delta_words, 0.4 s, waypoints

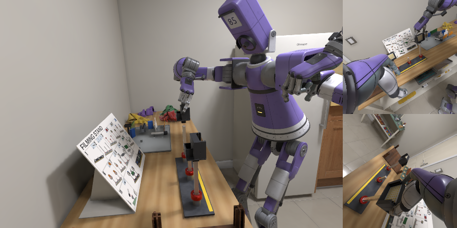R 43 193 850, -36 93 0, 4 2 -100, 52, tips 15 1 125, 15 93 127, 6 44 63, -10 43 56. L 381 120 568, 2 97 25, 100 0 -6, 29, tips 15 -16 124, 15 -78 125, 7 -43 74, -10 -40 66. Base. Camera 1283, -2 25 97, 100 6 0

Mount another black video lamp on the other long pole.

R down 12 tipaway 0 close 15t501513500i500491501m500500500r500500500 L right 0t499501500i500500500m500500500r500500499 B500500500
